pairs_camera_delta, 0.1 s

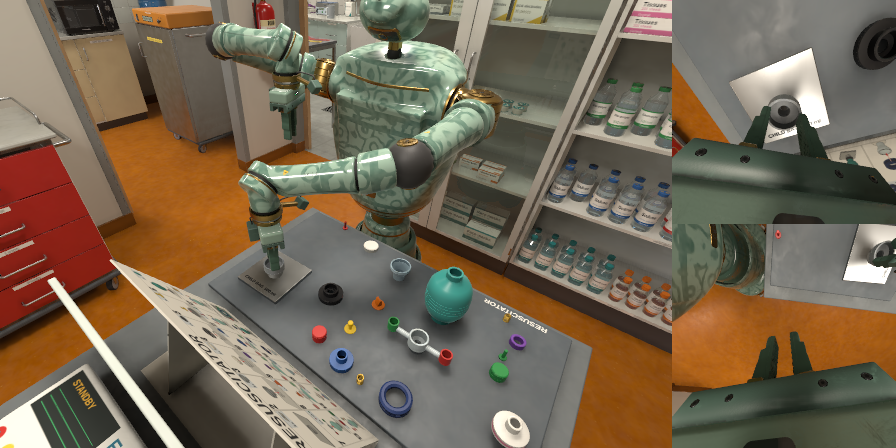R -123 -244 901, -2 80 60, -33 56 -76, 18. L -150 84 802, -1 79 61, 32 58 -75, 37. Base. Camera 625, 2 -79 -61

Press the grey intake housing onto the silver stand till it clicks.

R: position x=-1 y=+1 z=-1 rotation rx=+0.1 ry=+0.1 rz=-0.1 | L: position x=+0 y=+3 z=+2 rotation rx=-0.1 ry=-0.1 rz=+0.1 | base forward=+0 left=+0 turn_left=+0.0
